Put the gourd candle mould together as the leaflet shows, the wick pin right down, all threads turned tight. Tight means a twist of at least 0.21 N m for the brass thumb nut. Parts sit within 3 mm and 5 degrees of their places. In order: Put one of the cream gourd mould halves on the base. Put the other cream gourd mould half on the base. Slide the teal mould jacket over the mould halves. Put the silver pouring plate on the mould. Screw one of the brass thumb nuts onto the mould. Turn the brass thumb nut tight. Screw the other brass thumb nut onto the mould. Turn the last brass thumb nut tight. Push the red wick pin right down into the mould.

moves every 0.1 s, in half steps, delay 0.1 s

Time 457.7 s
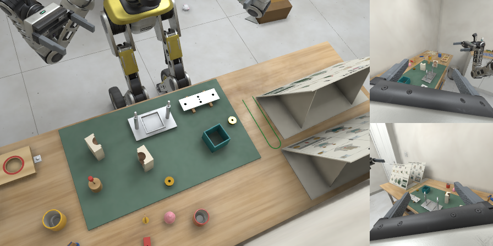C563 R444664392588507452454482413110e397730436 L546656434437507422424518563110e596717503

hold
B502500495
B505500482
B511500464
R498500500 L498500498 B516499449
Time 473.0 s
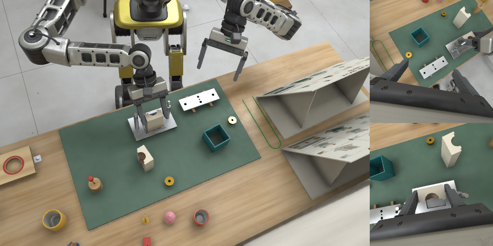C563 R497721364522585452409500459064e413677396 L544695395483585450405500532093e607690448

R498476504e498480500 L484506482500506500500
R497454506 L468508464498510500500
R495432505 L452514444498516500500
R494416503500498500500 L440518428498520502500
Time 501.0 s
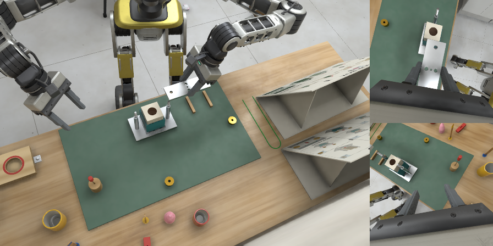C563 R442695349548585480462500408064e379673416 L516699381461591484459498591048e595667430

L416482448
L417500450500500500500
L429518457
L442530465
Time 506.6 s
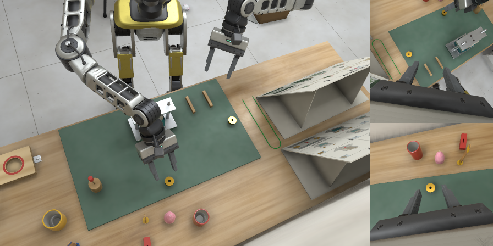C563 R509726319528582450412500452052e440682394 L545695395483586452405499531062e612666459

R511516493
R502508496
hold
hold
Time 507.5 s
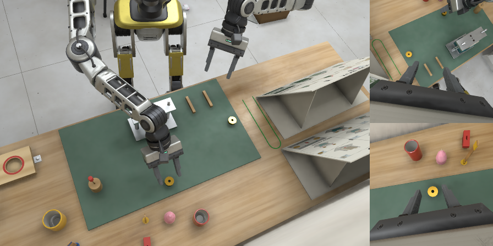C563 R511731317527581448411500454052e443684395 L544695395483586452405499531062e612666459

R503530494
R503528494498498500500
R500518496 L500498502
R500510498
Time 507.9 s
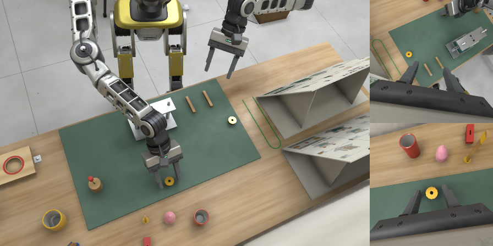C563 R511736316527581448412500453052e445686396 L544695395483586452405499531062e612666459

L500500500
hold
R500500500500500500460
R500500500500500500460
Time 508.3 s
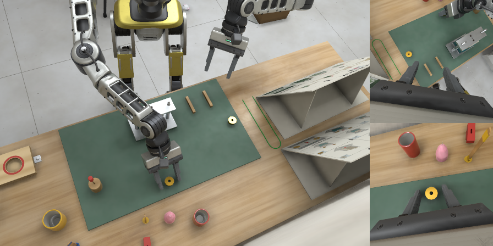C563 R511737316527581448412500453032e446687396 L544695395483586452405499531062e612666459

R500500500500500500468
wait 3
R500496500
R498490502
R495474507
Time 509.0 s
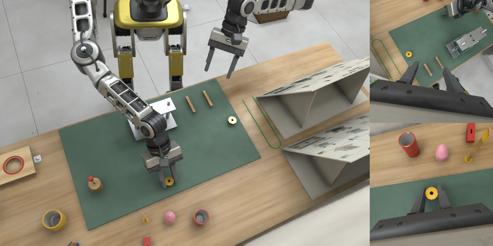C563 R511736316527581448412500453029e445686396 L544695395483586452405499531062e612666459

R488460517
R478448536500502500500
R468444553
R460444566
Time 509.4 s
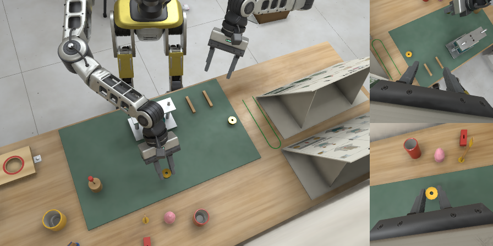C563 R506726323526581447411499454029e433682394 L544695395483586452405499531062e612666459

R455446573502502500500
R453448575
R453448575502502500500e426470511
R453448575e430470516
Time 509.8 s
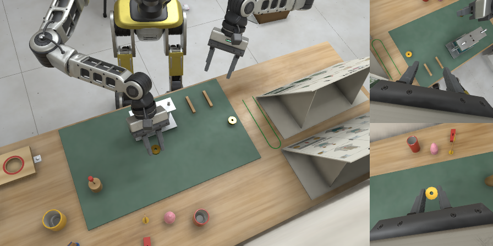C563 R497714339526581447410500455029e416676395 L544695395483586452405499531062e612666459

R453448575502502500500e435472518
R455448575e443474519
R455454571502502500500e451474520
R462466562
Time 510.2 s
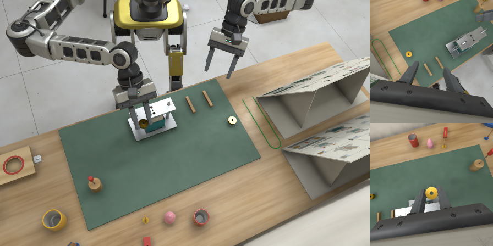C563 R487704354525581447410500457029e403670399 L544695395483586452405499531062e612666459

R470482547500502500500
R483500528
R492514513
R498516504
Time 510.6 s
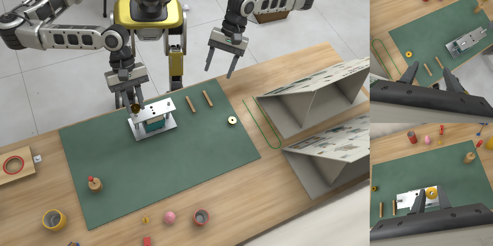C563 R483703362525581447409500458029e399670402 L544695395483586452405499531062e612666459

R500508500
R500504500
hold
R500502500
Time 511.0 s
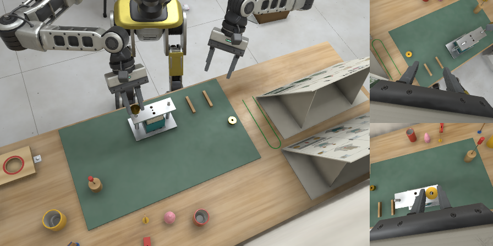C563 R482704361525581447409500457029e398671402 L544695395483586452405499531062e612666459

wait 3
R500502500
R502506500
R502508500
R500510500
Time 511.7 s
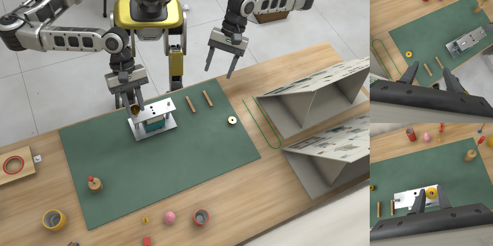C563 R483705361525581447409500457029e398671402 L544695395483586452405499531062e612666459

R500510500
R500510500
R500514500500500500500
R500500500500500500500
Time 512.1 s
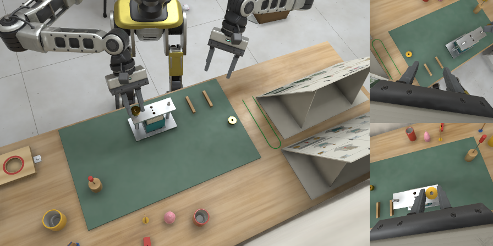C563 R483706362525580446409500457029e398672402 L544695395483586452405499531062e612666459

hold
hold
hold
hold
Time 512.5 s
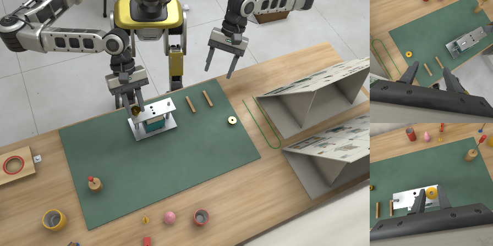C563 R483706361525581446409500457029e398672402 L544695395483586452405499531062e612667459

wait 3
R500498500
R500494500
R500492500
R500494500
R500496498
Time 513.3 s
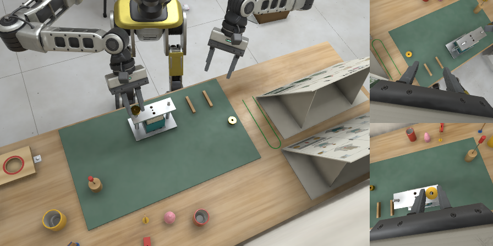C563 R483705362525581447409500457029e398671402 L544695395483586452405499531062e612666459

hold
hold
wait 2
R500502500
R500504500
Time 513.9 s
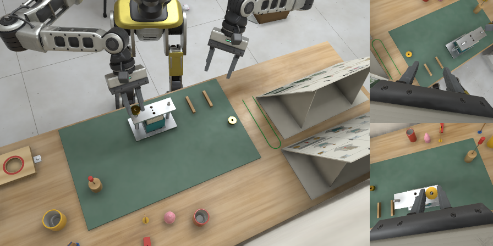C563 R483705361525581446410500457029e398671402 L544695395483586452405499531062e612666459

R500508500
R500510500
R500512500
R498512500
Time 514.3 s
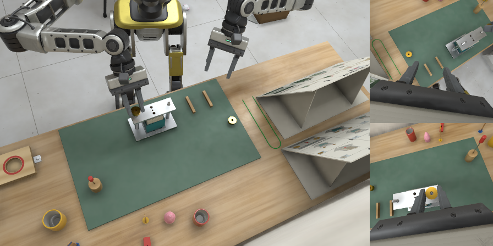C563 R483706361525580446410500457029e398672402 L544695395483586452405499531062e612666459

R500500500
hold
hold
hold
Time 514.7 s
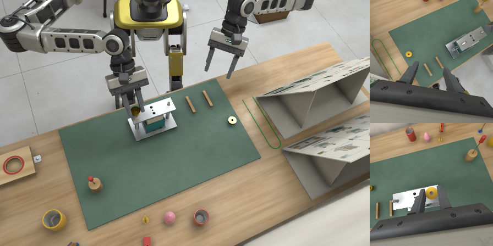C563 R483706361525581446409500457029e398672402 L544695395483586452405499531062e612667459

R500500500
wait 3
R500498500
R500494500
R500490500
R500492500
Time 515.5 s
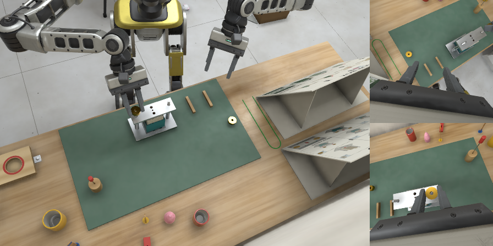C563 R483705361525581447409500457029e398672402 L544695395483586452405499531062e612666459

R500496500
R500498500
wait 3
R498502500
R498504500
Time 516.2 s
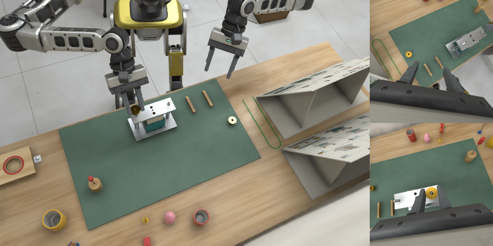C563 R483704361525581446410500457029e398671402 L544695395483586452405499531062e612666459

R498508500
R500510500
R500510500
R500510500
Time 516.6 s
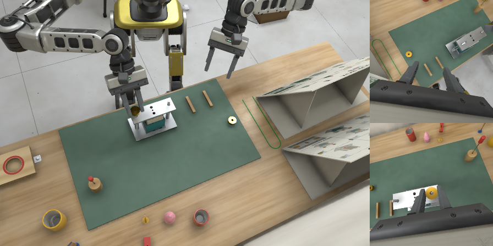C563 R482706361525581446409500457029e398672402 L544695395483586452405499531062e612666459

R500512500
R500512500
R500510500
R500510500
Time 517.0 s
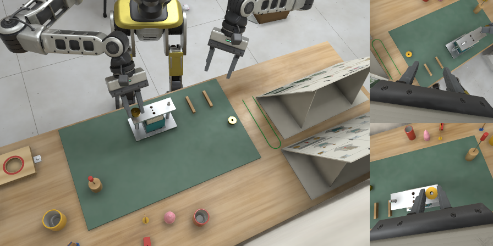C563 R482709361525581446410500457029e398674402 L544695395483586452405499531062e612666459

R500510500
R500510500
R500506500
hold
